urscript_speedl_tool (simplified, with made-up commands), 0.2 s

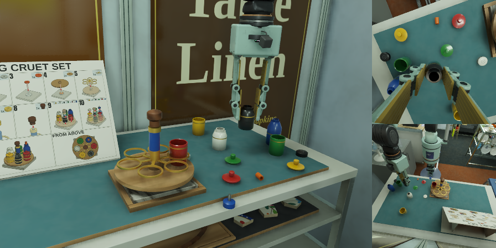R 187 227 821, 0 100 2, -100 0 -3, 44. Camera 381, 1 32 95, 100 -3 0

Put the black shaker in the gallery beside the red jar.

speedl(in_tool([0.210, 0.108, -0.020, 0.00, 0.02, -0.18]), a=5)
rq_move(196)
